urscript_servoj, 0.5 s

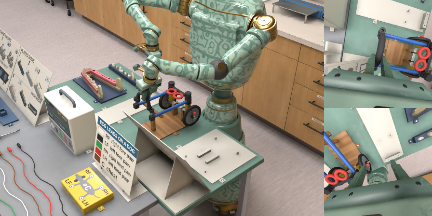R joints 111 55 -125 135 105 -80 122, 323 -228 217, 0 0 -100, -35 -94 0, 70. L joints 70 -3 -52 53 99 -112 -16, 549 -41 233, -6 -33 -94, -99 13 2, 17. Torso joints 411. Base. Camera 1557 1097 1202, -58 -59 -56, -71 71 -2
servoj([1.9341, 0.9523, -2.1882, 2.3494, 1.8240, -1.4014, 2.1347]) # right
rq_move(94) # right
servoj([1.2216, -0.0474, -0.9065, 0.9312, 1.7355, -1.9619, -0.2767]) # left
rq_move(215) # left
set_torso([0.411])
set_base([0.000, 0.000, 0.0000])

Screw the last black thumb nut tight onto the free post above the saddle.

servoj([1.2042, -0.0488, -0.9093, 0.9200, 1.7093, -1.9340, -0.3046]) # left
rq_move(255) # left
